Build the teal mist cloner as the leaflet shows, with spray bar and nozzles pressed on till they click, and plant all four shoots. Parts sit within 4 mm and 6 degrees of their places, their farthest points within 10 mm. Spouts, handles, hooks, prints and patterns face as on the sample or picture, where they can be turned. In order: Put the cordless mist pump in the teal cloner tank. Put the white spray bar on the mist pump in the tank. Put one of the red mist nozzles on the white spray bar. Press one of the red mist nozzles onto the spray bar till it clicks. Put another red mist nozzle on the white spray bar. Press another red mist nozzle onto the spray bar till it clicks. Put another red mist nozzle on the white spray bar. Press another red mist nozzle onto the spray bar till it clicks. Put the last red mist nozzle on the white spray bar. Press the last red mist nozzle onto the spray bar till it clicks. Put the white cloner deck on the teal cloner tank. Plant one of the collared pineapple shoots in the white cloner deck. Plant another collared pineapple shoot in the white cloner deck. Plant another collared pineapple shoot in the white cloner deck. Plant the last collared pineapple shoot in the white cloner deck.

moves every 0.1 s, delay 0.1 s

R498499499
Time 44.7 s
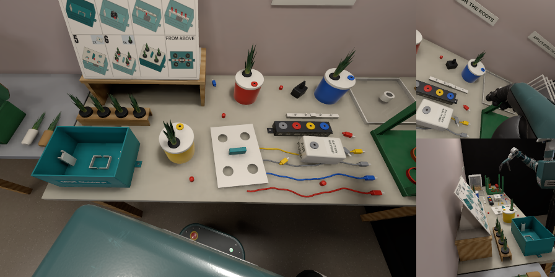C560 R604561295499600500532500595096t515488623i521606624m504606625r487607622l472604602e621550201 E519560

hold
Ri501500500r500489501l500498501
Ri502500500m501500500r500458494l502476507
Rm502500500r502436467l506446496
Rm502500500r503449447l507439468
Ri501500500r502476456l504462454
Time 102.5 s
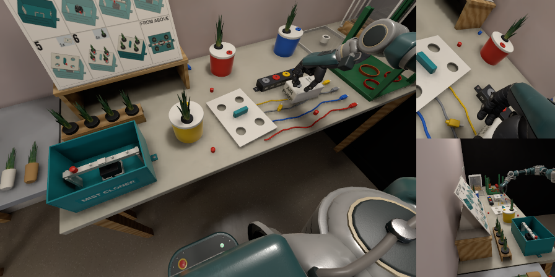C557 R582608370500600500433500574022t515528625i524565625m506565625r490540566l478539559e617550275 E478557

R548521490500495500500e502502495
R540528492500495500500e500502502
R531533494500495500500
R518530496
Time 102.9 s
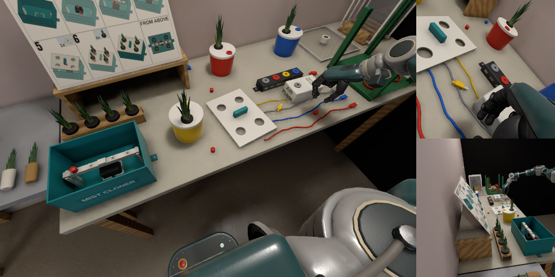C557 R601619367499600500427500569022t515528625i524565625m506565625r490540566l478539559e618551272 E478557

R507522498501498499500
R501511498
hold
hold
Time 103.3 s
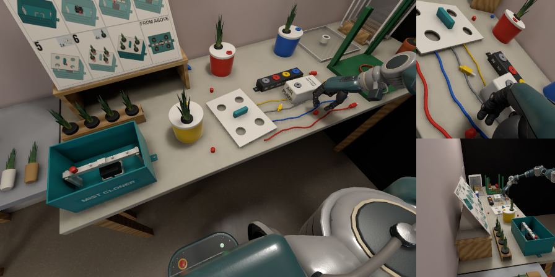C557 R605627366500600500426500567022t515528625i524565625m506565625r490540566l478539559e617552275 E478557

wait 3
R497499499
hold
R498498498
hold
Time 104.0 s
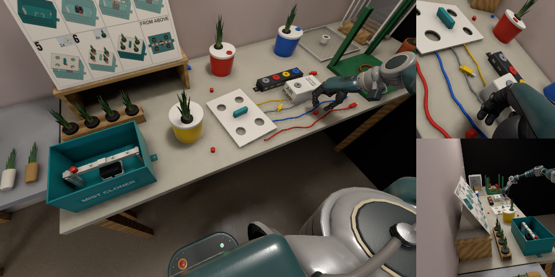C557 R605627366500600500426500567022t515528625i524565625m506565625r490540566l478539559e617552275 E478557

hold
R500509500
R501518500499500500500
R501519500
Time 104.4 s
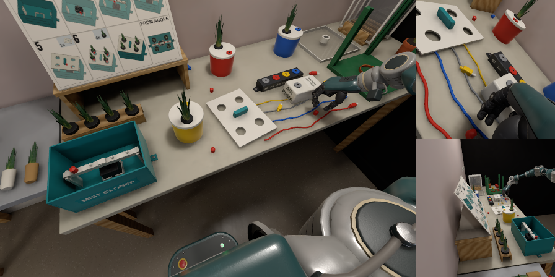C557 R605628366500600500426500567022t515528625i524565625m506565625r490540566l478539559e617552275 E478557

R500515499t500504500i500497500m500498500
R499509499t500506500i500495500m500496500
R499504498t500506500i500495500m500496500
Rt500506500i500495500m500495500
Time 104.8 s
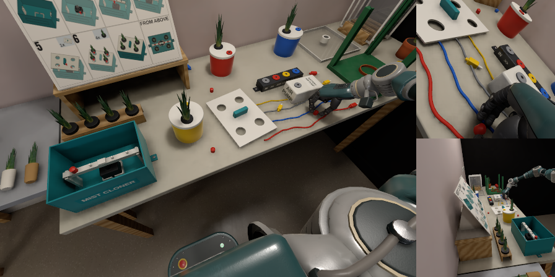C557 R605635366500600499426500567017t515531625i524563625m506564625r490540566l478539559e616553278 E478557

Ri500495500m500495500
Rt500501499i500499500m499500500
Rt500505498i499499499m500499499r500500498l501500499
R499497499r500500497l501501498
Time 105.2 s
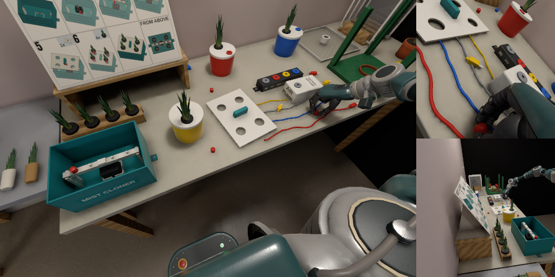C557 R605636366500600500426500567010t515534625i524558626m506560626r490540566l478539559e616553278 E478557

R498489499t500506498i499497499m500497499l501500497
R496478500t500505499r500500497
R487468501l500500498
R475462504r500501498
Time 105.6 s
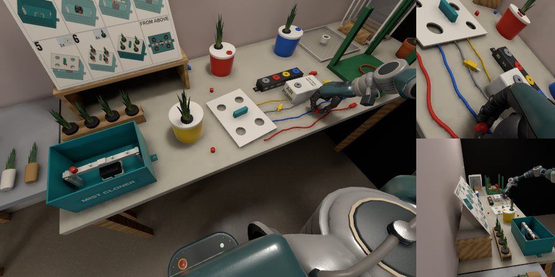C557 R605631367500600500426500567009t515536624i523559625m506561625r490540563l479539557e616553277 E478557

R463465507
R455472509
R449480511
R447485512
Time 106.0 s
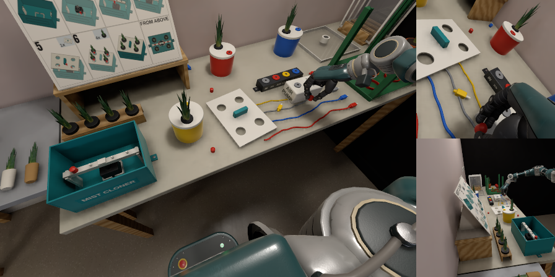C557 R590617370500600500426500567009t515535625i523559625m506560625r490541562l479540555e617552276 E478557

R447489511
R447490511
R446492511
R446493511
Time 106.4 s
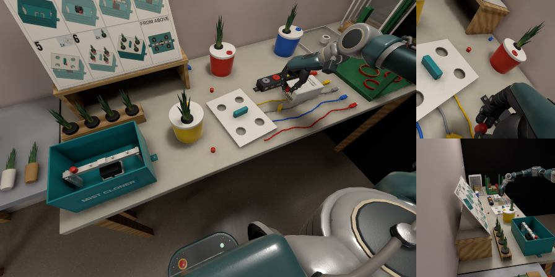C557 R568612375500600500426500567009t515535625i523559625m506560625r490541561l479540555e614553284 E478557

R446493511
R446493510e483501529
R445493508e481499529
R445493505e479500528
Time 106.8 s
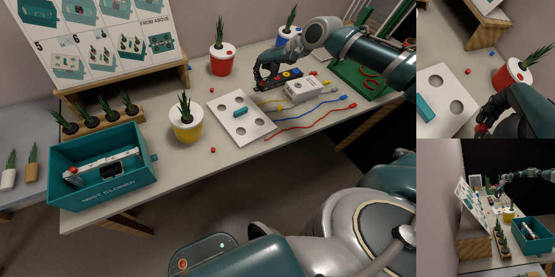C557 R545610380500600499425500567009t515535625i523559625m506560625r490541561l479540555e607555296 E478557

R445494502e478501527
R445493499e477498526
R445492496e475499525
R445492493e475501523
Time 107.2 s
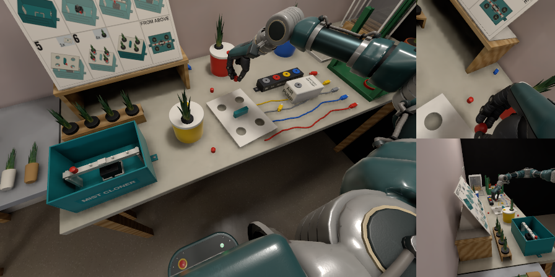C557 R521607382500600499425500567009t515535625i523559625m506560625r490541561l479540555e598554308 E478557

R446493489e473499523
R447493486e473497521
R448492482e474496519
R449492478
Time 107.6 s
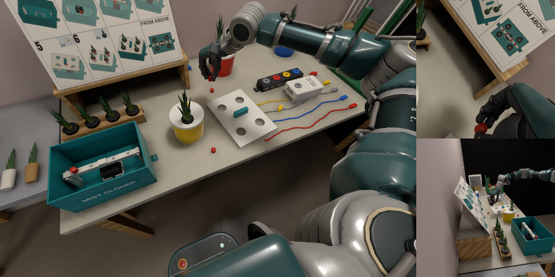C557 R498604378500600500425500567009t515535625i523559625m506560625r490541561l479540555e586554317 E478557

R450492475
R452493472
R454493469
R456492466e472494512
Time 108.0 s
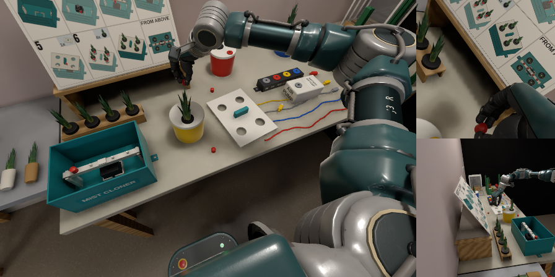C557 R477601368500600500425500567009t515535625i523559625m506560625r490541561l479540555e574552325 E478557

R458492463
R460493461
R461493460
R463494458
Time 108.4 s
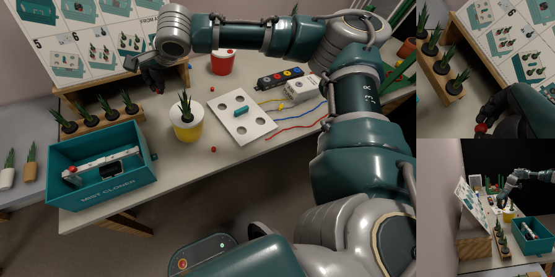C557 R459596353500600500425500566009t515535625i523559625m506560625r490541561l479540555e561549330 E478557

R464493457e465494507
R465493456e461492505
R464495456e457493503
R465497456e457495501
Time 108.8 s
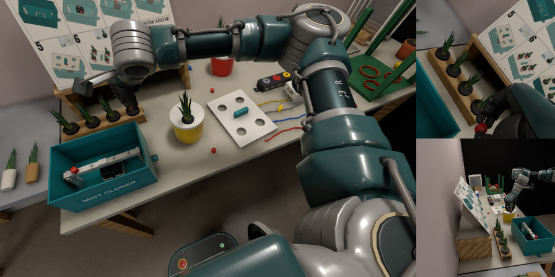C557 R444595335500600500425500567009t515535625i523559625m506560625r490541561l479540555e545547333 E478557

R465497457e454496498
R465500456e454499496
R465507457e452503493
R467514459e455505491
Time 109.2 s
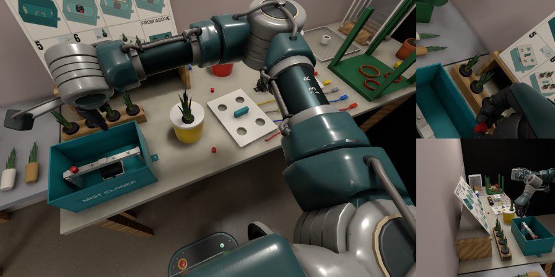C557 R429594317500600500425500566009t515535625i523559625m506560625r490541561l479540555e525545332 E478557

R473523467
R481529476
R490528487
R497522495
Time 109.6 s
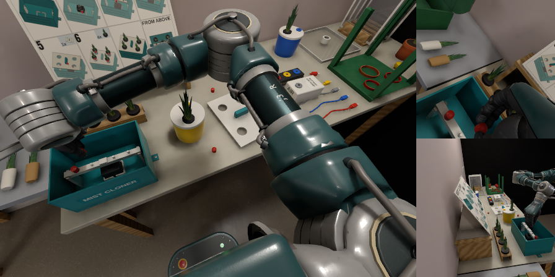C557 R418603303501600500425500566009t515535625i523559625m506560625r490541561l479540555e509550329 E478557

R500512499
hold
hold
hold
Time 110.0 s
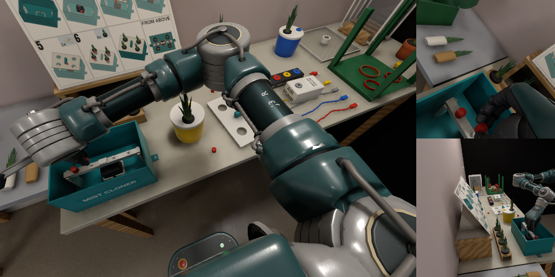C557 R417609301500600500425500566009t515535625i523559625m506560625r490541561l479540555e508554328 E478557

hold
hold
R501500499
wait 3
R501505498
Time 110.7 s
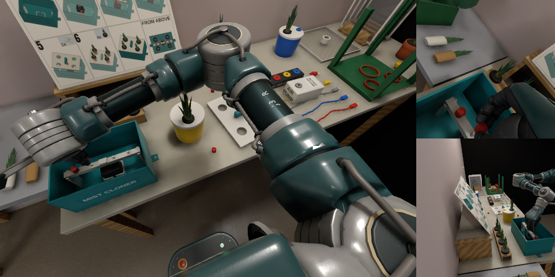C557 R417609302500600500425500566009t515535625i523559625m506560625r490541561l479540555e508554328 E478557

R502509498500500501500
R502509498
R501506498
R500504498501500500500
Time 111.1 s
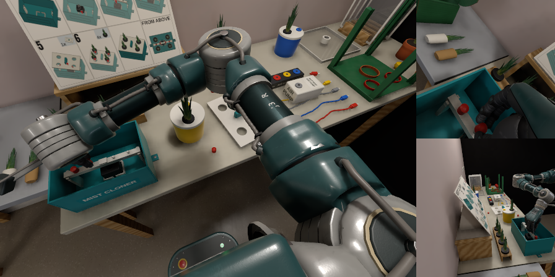C557 R418613301499600500425499566009t515535625i523559625m506560625r490541561l479540555e509556328 E478557

R500503498
R500502498
hold
R500501499
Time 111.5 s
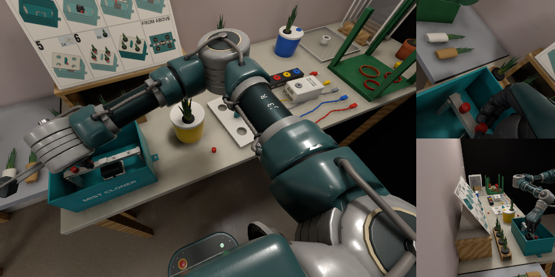C557 R418614301499600501425499566009t515535625i523559625m506560625r490541561l479540555e508556328 E478557

hold
Rt500504499i500498500r500500499
R500501499500499500500t500501500i500499500m500499500
R500501499500498500500t500499500i500501500m500501500r500500501
